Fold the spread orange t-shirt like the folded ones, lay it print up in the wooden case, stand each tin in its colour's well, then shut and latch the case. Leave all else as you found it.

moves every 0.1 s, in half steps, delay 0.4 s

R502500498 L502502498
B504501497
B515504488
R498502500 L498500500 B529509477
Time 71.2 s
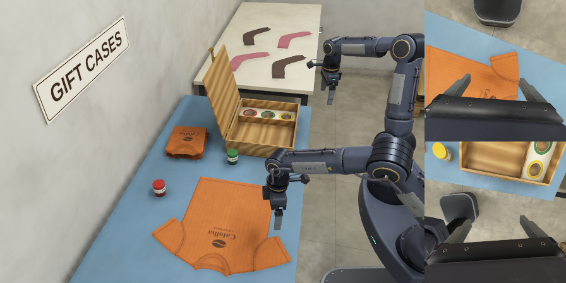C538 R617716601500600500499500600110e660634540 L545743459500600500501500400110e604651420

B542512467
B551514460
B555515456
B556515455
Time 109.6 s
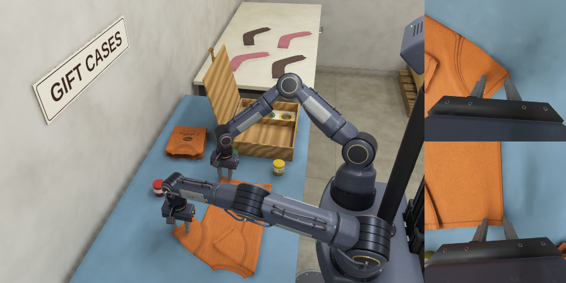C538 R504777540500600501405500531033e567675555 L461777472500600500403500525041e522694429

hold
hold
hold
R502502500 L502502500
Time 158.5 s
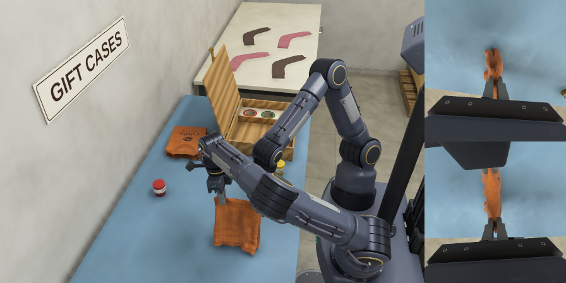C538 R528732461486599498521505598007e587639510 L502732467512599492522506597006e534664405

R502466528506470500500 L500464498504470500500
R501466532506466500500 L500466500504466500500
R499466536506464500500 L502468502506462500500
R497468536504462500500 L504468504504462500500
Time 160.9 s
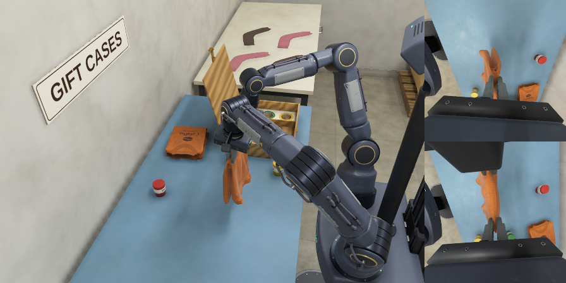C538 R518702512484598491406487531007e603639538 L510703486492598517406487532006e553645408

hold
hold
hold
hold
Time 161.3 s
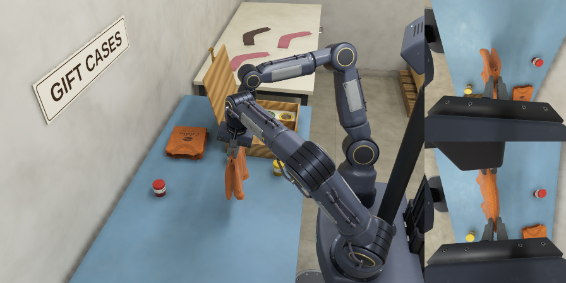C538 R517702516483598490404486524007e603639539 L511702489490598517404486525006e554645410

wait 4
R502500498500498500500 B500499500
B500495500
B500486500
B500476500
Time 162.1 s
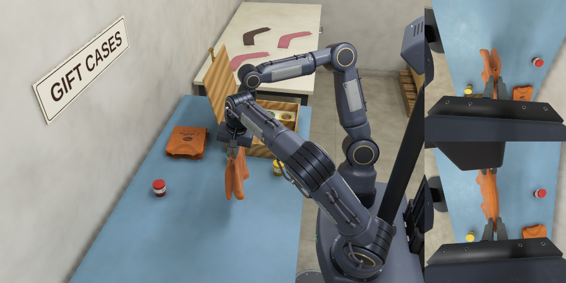C538 R517702515483598490404486524007e603639539 L511702489490598517404486525006e554645410

R504502504 B499467500
B499459499
B500452499
B500446500
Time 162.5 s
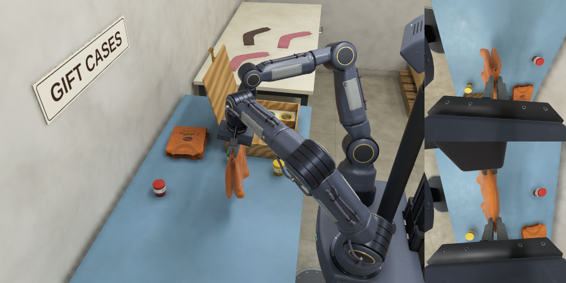C538 R518702520484598490404486523007e604639544 L512702494490598517404486525006e555645416

B499440500
B499436499
B499433499
B499432499
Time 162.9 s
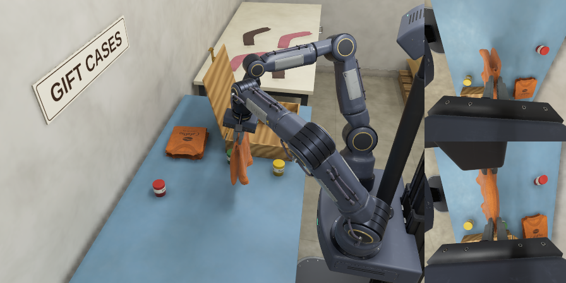C538 R523702537484598490404486524007e608639558 L517702511490598517404486525006e558645429

B499432499
B500432499
B500434499
B499439500
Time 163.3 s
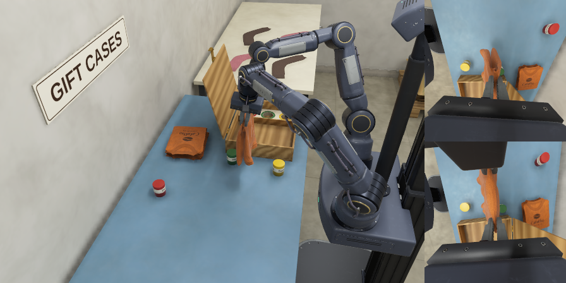C538 R530702565484598490404486524007e615639585 L524702539490598517404486525006e565645456

B499442500
B499449499
B500456499
B500463500
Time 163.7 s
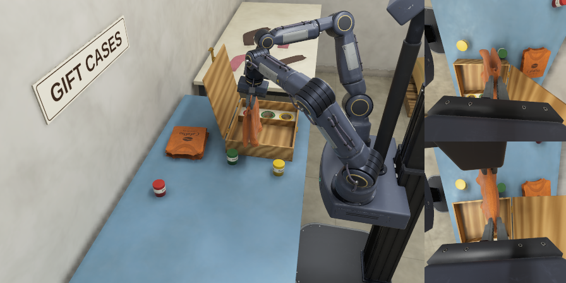C538 R538702594484598490404486524007e622639613 L531702568491598517404486526006e572645485

B500472500
B499482500
B500490500
hold
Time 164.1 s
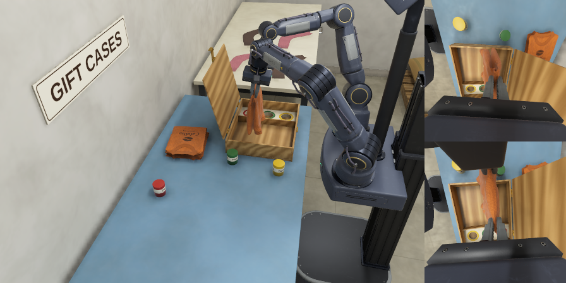C538 R544702617484598490404486524007e629639639 L537702591490598517404486526006e579645511

hold
hold
hold
hold
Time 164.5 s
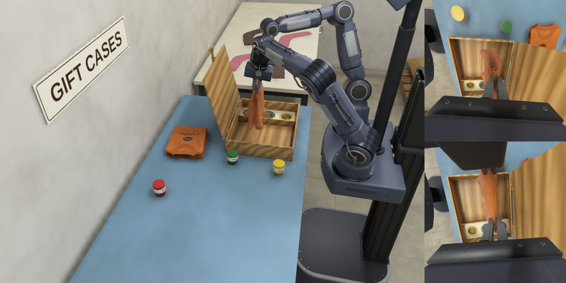C538 R545702622483598490404486524007e631639644 L539702595490598517404486526006e581645516

hold
hold
hold
hold
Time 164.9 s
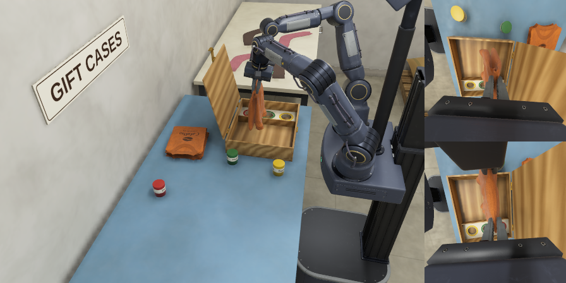C538 R545702621484598490404486524007e631639644 L539702595491598517404486526006e581645516

hold
R500502500 L500502500
R492506506 L492506504500498502500
R484514514500500502500 L482514512500496502500
R472522522500500504500 L470522520500496502500
R464528525 L462528525502498504500
R460534525502500504500 L460534525
R460538523 L462538521502500504500
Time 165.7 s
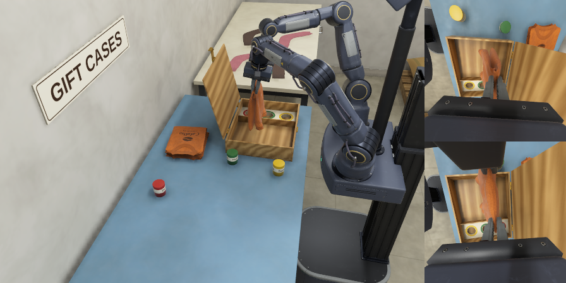C538 R543704623483598490404486524007e629640645 L536704596490598517404486525006e579646517

R464540519502498504500 L462540517
R466544515500498504500 L464542513500500504500
R468544511500500506500 L468544511500498504500
R474544510502500506500 L474544508502498504500
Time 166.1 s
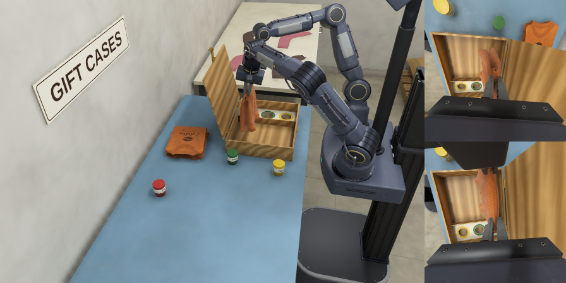C538 R534711628481598491404484524007e622643646 L528711602487598518404483524006e574651524

R486540504502500504500 L484542504502500506500
R494540502502500506500 L494540502502500506500
R502534500502500508500 L504534500502500508500
R512532496502500510500 L510532496504500510500
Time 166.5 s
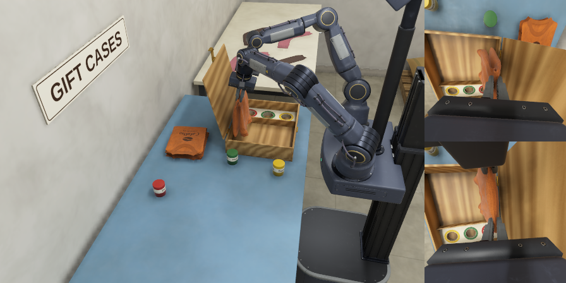C538 R527720631478597491405480524007e616647647 L520720605485597518405481524006e569655527

R516530496504500510500 L516530494504498510500
R518528494504500510500 L518528494502498510500
R520526494502498508500 L522524494502500508500
R526524492502498508500 L526524492502500508500
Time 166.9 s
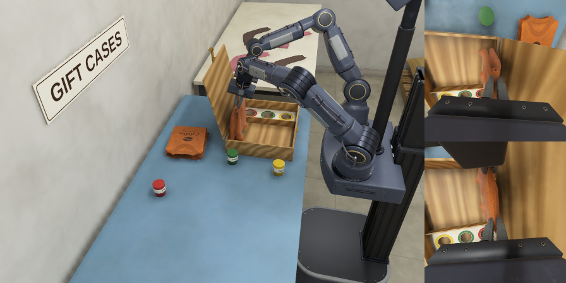C538 R527728631473596492406475524007e616647648 L520728605480596520406475524006e569655527

R530522492502500508500 L528524492502500508500
R534522493502500508500 L532522493502500508500
R532520493502500508500 L532522491502500508500
R532522491502500506500 L534522491502500506500
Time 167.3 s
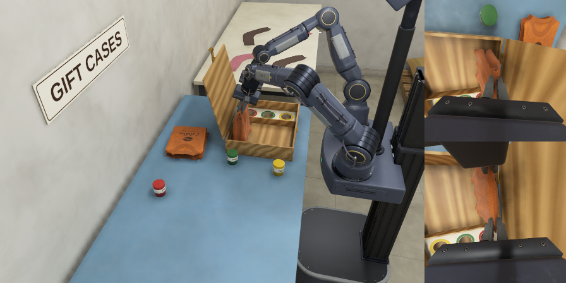C538 R531734630467594494408469523007e620645648 L524734604474594521408469523006e572653525

R532524491502500506500 L532524491502500506500
R530526490 L530524492
R530526492502500504500 L528526492502498504500
R530528492502500504500 L528528490502498504500
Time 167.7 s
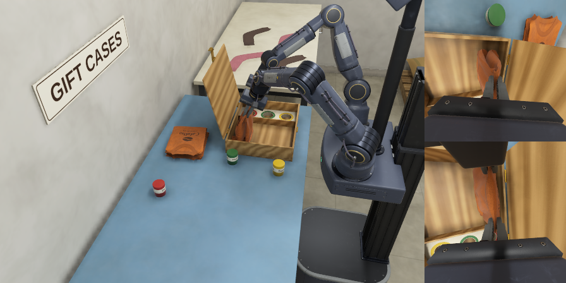C538 R537738629462592495410464523007e623643648 L530738602469592522410464523006e575650525

R530528492502500504500 L530528492500500504500
R530530492500500504500 L530530492500500504500
R528530492500498504500 L530532492e506498512
R528530492 L528530490502500502500
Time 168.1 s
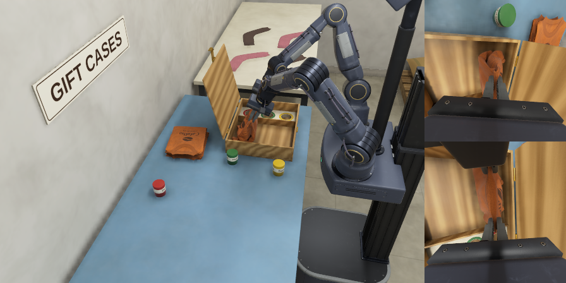C538 R544744627459591496411461523007e626641646 L537744600466591523411461522006e579647526

R528530492502500502500 L528530492
R530532492 L530530492500500502500
R528530492 L528530492500500502500
R528530494 L528530490
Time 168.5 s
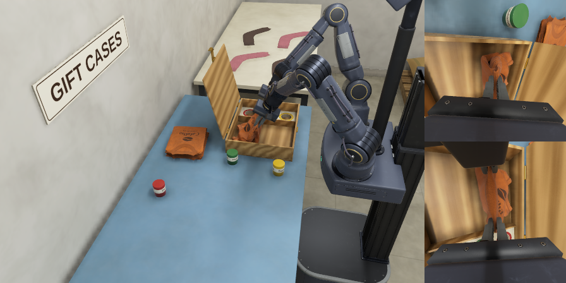C538 R550751625457590496412459522007e626641643 L543751599464590523412459522006e580646529

R528532492 L528530492
R530532490 L528532492
R528530492 L528532490
R528530494 L530530492
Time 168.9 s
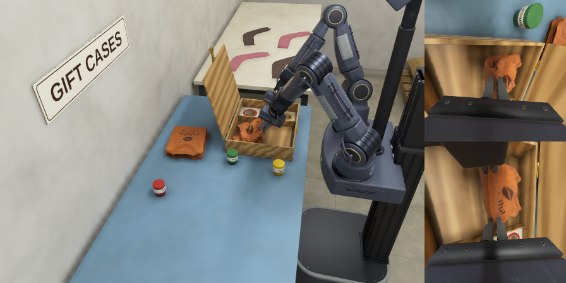C538 R556757624456590497412458522007e623639637 L549758597463590524412458522006e583646533

R528528494500500498500 L530530492500500498500
R528526494 L528528492
R528524496 L528524492498498498500
R530522494500500498500 L530522492
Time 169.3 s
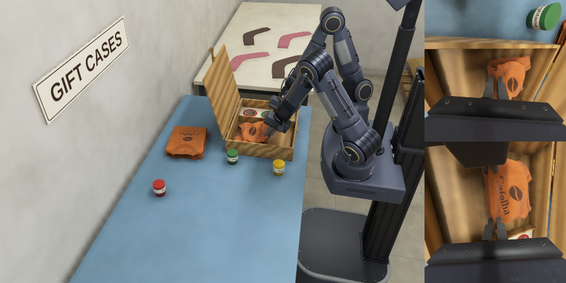C538 R561764622456590496412458522007e618639623 L555763596463590524412458522006e584646538

R530520492500500496500 L530518492500500496500
R530518492500500494500 L530516492500500494500
R528514492498500494500 L528514492498500494500
R526508492498500494500 L526510494498500494500
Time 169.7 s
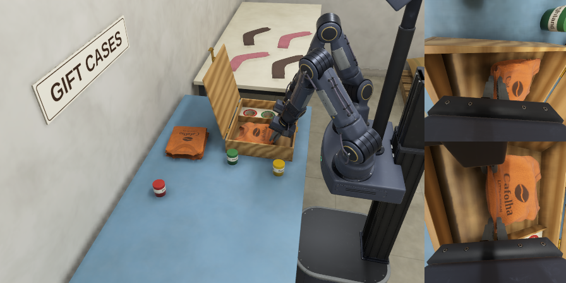C538 R567769621457590496411459522007e611641610 L561769594465591523411460522006e586647543

R520506494 L520506494
R516504494500500496500 L516504494500500496500
R510502498
hold
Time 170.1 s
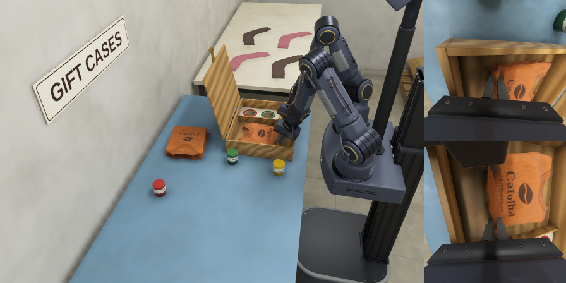C538 R574772619462592495410464523007e609643607 L567772593469592522410464523006e586648545

R502502500 L502502500
hold
hold
hold
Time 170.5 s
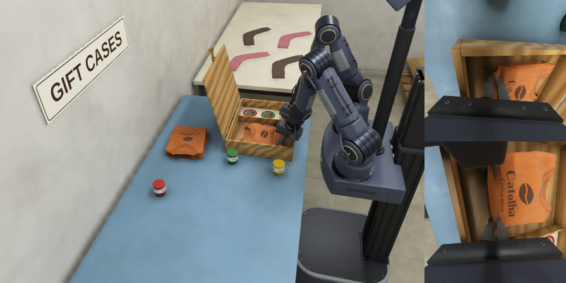C538 R576773619464593495409466523007e610642607 L569773592470593522409465523006e586648545

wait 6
R504502498498500498516e500498506 L504502498498500498515
R506502496498500496500 L506502498498500496500
R504502498 L506502498
R504502498498498498500 L504502498500500498500
R510504494496498490500 L506502498498500492500
R510502496496500486500 L508500498496500486500
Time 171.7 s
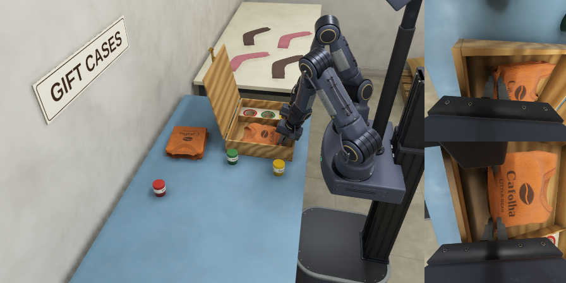C538 R576773619465593495409467523007e610642608 L569773592471593521409466523006e586648545

R510504496496500486500 L510498496496498486500
R510500498496500488500e528512634 L512498496496500488500
R506492502498500490500e534518625 L510498498496500488500
R508488500498500488500e531518590 L510494498498500486500
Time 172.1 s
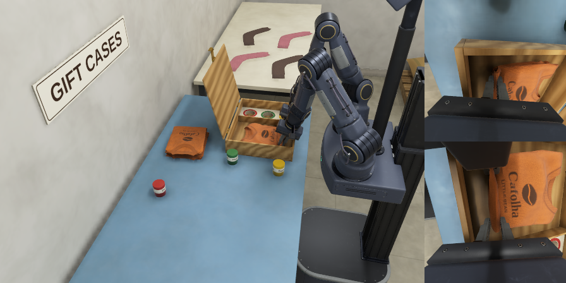C538 R578773618471595492406474523023e612641619 L570772592477595520407472524006e583648542

R510488496496500488500e525516562 L510492496498500486500
R512488494496500486500e521512546 L510488496496500486500
R510484494496500488500e520506530 L510482498496500488500
R506478496496500492500 L506478498498500492500
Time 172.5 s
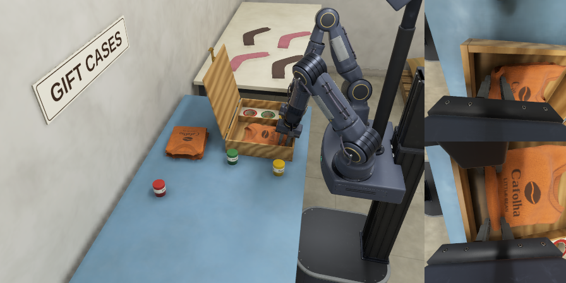C538 R579771618480597491405482524023e618644643 L573771592486597517405482524021e578650537

R502470498498500496504 L502472498500500496504
R500462498 L502462500
R500456498500500500510 L500456500500500500510
R498452500 L498452500
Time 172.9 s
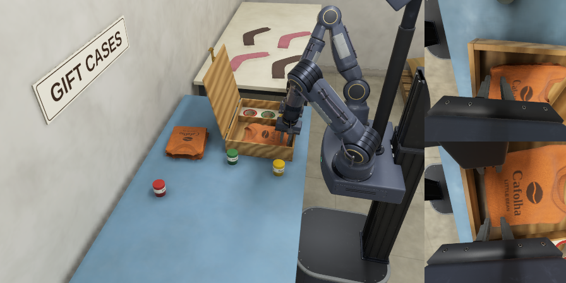C538 R581767618488599488403491524023e623645651 L574767591494599515403491524021e574651530

R496452502500500500515 L496452500500500500506
R496456500 L496454500
R498464500500500500505 L498464500500500500504
R498474500 L498476500
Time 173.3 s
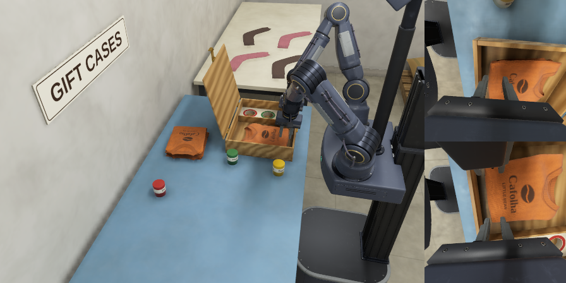C538 R581759617488599488403492524030e630643651 L574759591495599515403491524031e576649525

R498488500 L498486502
R500496500
hold
hold
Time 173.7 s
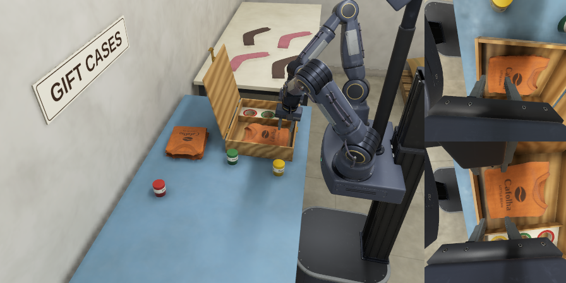C538 R580750618488599488403492524043e638640650 L573750591495599515403491524041e579646520

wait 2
R494502494 L492498492498504502500
R486500490500500500503 L478496484494508502503
R478500486 L464494475492512504500
R472500482502500498504 L455492467490516506505
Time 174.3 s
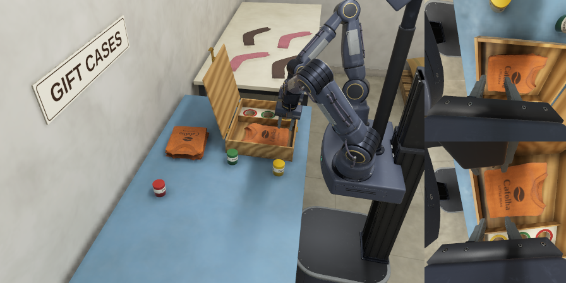C538 R580749618488599488403492524043e640639649 L573749592495599515403491524041e579646519

R468502477 L447490461488520506500
R464502475502500498505 L441490459486522506500
R464500473 L437490459486522508500
R464500475 L437492459486522508504
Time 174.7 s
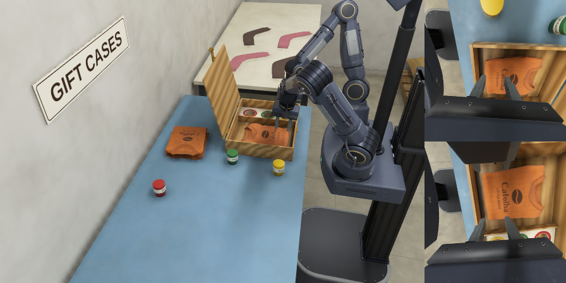C538 R576749616489599488403492524043e634641650 L567748588494599511406491532045e578646516

R464500475502500500500 L437494459486524508500
R464502475502500498504 L437496459486524508500
R466500473 L439496459486522508500
R464500473502500498500 L435496461486522508504
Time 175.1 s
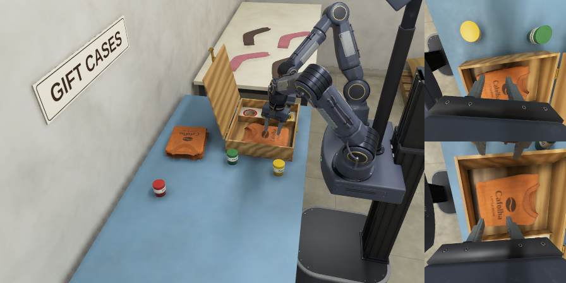C538 R569749611490599490403493524049e627643649 L556745580491600504412490546046e577647513

R464500475 L435498461486522508500
R466502475502500500504 L435500461486522508500
R466502475500500500500 L435498461486522508500
R464502475500500498500 L433498461488522508505
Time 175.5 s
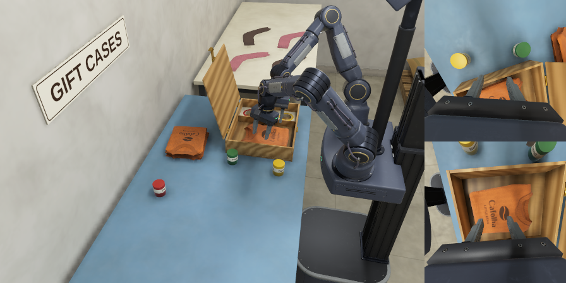C538 R561749605491599491403494524053e619645647 L541744571486599495422492562050e575649510

R464500475502500498500 L435500461488524508500
R468500476502500498503 L435500461486522508500
R468500474 L433498463488520510500
R466502475 L431500465492520512503
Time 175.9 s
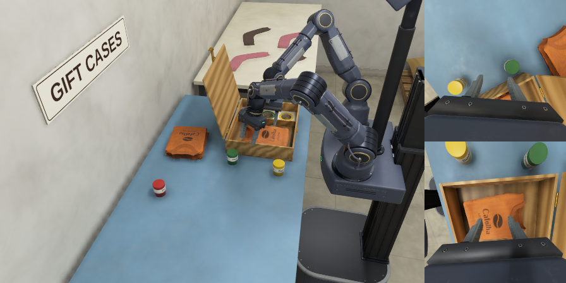C538 R553749600492599492403495524057e611648644 L527743563479597488434495575054e572652509

R466502475502500500500 L433502467494520514500
R466500475502500498504 L431504467496518514500
R466500473502500498500 L431506465498516514500
R468504476 L431508467498516514500
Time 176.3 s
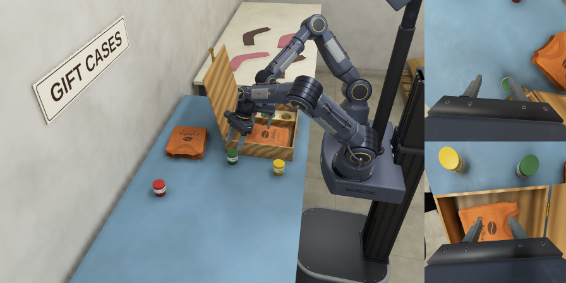C538 R544749594494600493403496524060e602653639 L510743553470594483449499586062e569655506

R470506476502500500500 L432510469496516514500
R468510477502500498503 L430512469496516514504
R468512476502500498500 L429514467498518514500
R468514476502500498500 L429518467498518514505e478534480
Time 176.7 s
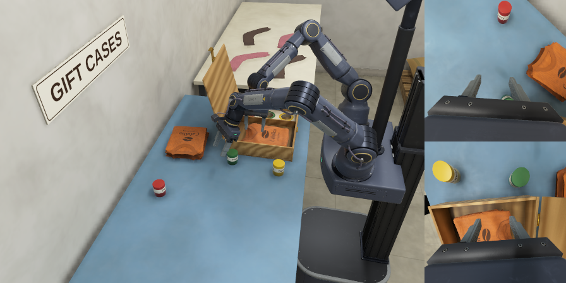C538 R537749589496600494403497524064e595657633 L494744546459590485461498592062e567658504

R468516476504500500500 L430518469496516514500
R468518476 L428520471496518514500
R468520477502500500500 L428522469498518514500
R468520477502500498504 L426522469498518514503
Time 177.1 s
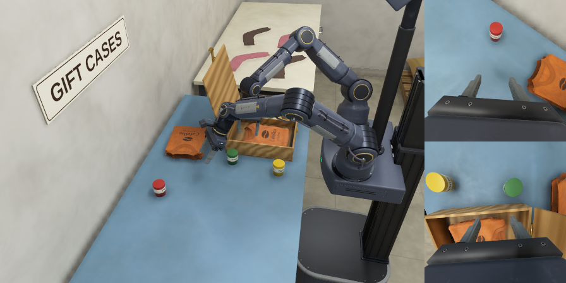C538 R529751583497600496403498524067e588662627 L478747539449585488473497596067e562664501

R468522476502500498500 L426524469498516514500
R470522476502500498505 L428524471498516514500
R472522480 L434522473498516514500
R476518484502500500500 L442520477498514512500
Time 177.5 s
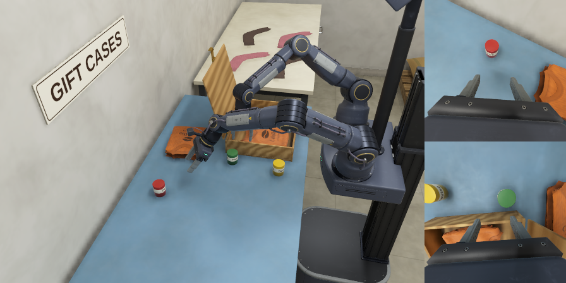C538 R522755578498600498403499524067e582669621 L462752532440579494486498599070e557673498

R482514486 L454516483498510508500
R488512488 L468512487498508506500
L486506496
R500502500500500500500
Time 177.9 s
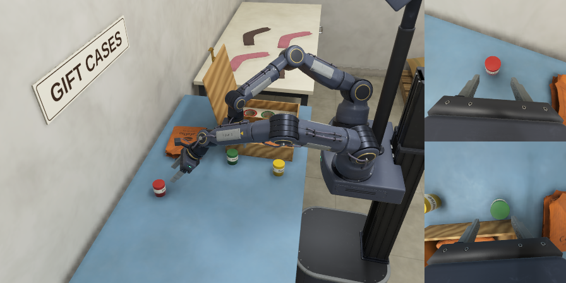C538 R515759573500600499403500524072e578677614 L447757526432573500499499600070e552685496

L502500500500500502500
R502500500
hold
L502500502
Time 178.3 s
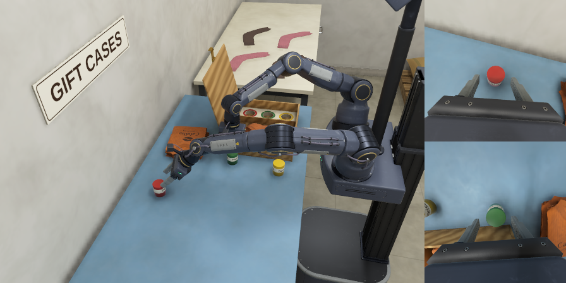C538 R513761571500600500403500524072e576680611 L441759524430571502504500600070e550690495

hold
R502502500 L500502502
R502506500 L498506502
R500512500 L494512502
R500518502 L492516502
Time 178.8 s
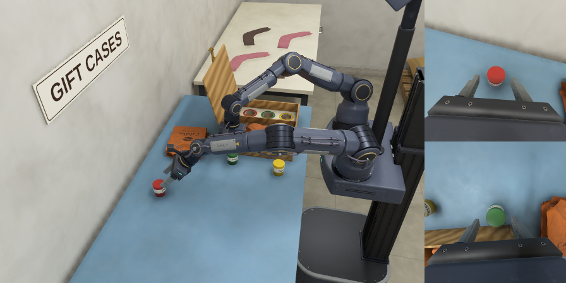C538 R513761571500600500403500524072e576680611 L441759524429571502504500600070e550690495

R502522502500500500497 L488520502
R504524502 L486522502
R502524500 L486524502500500500497
R500524500 L486524504
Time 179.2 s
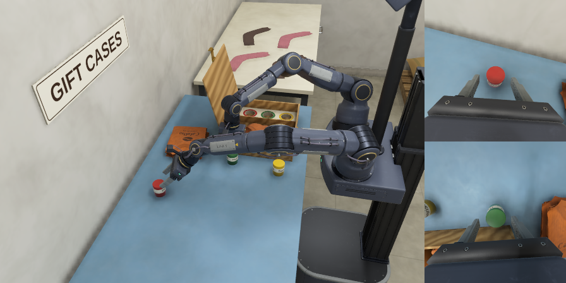C538 R513763571500600500403500524072e576681611 L439761524429571502504500600070e549692496

R500524502 L486522504
R502522502 L486520504
R502518500500502500500 L488516502
R502512500 L492514502
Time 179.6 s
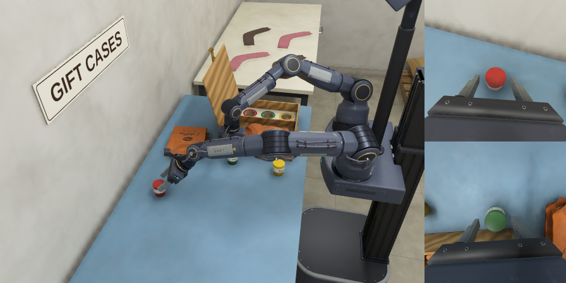C538 R513768571500600500403500524069e575683611 L436766524430571503504500600070e547699499

R502508500 L496508502
R502504502500500502497
hold
R502500500
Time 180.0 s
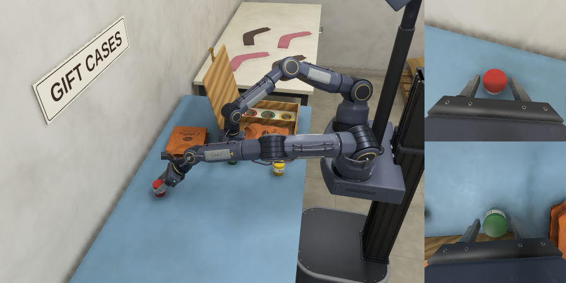C538 R512772571500600500403500524069e574685611 L433770525429571503504500600067e546704501

R502502500500500500495 L502500500500500500495
hold
R502500500500500500495
hold
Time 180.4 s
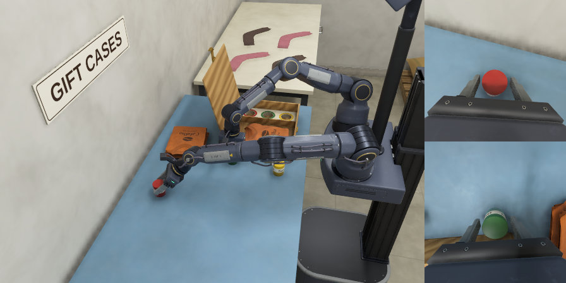C538 R512772572499600500403500525069e574685611 L432771525429571503504500600067e546706502

R502500500500500500495 L504500500500500500495
hold
R502500500500500500495 L502500500500500500495
hold
